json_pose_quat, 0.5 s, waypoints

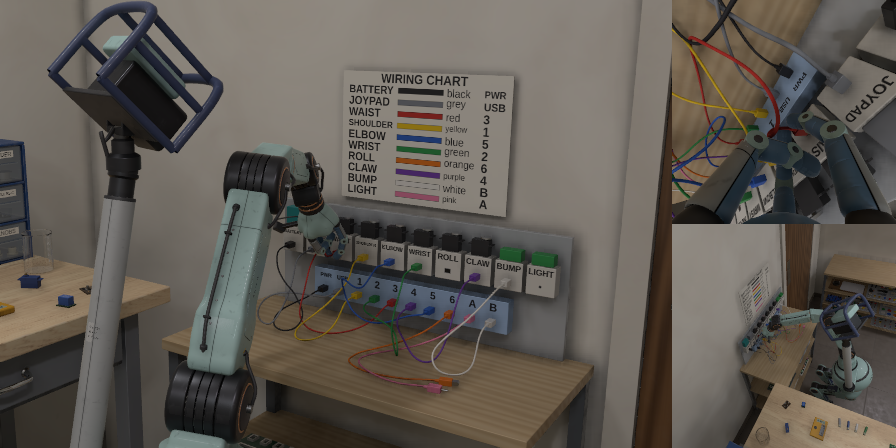R 612 171 166, 52 -1 -86, 86 -1 52, 19, tips 0 28 102, 10 6 146, -10 6 147. Base. Camera -942 -800 652, 83 51 -22, 53 -85 1
{"arm": {"position": [0.612, 0.171, 0.166], "rotation": [0.191, 0.685, 0.677, 0.189], "gripper": 0.019, "thumb": [0.000, 0.028, 0.102], "index": [0.010, 0.006, 0.146], "middle": [-0.010, 0.006, 0.147]}, "base": [0.000, 0.000, 0.000]}

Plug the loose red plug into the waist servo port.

{"arm": {"position": [0.617, 0.171, 0.167], "thumb": [0.000, 0.028, 0.101], "middle": [-0.011, 0.007, 0.147]}}
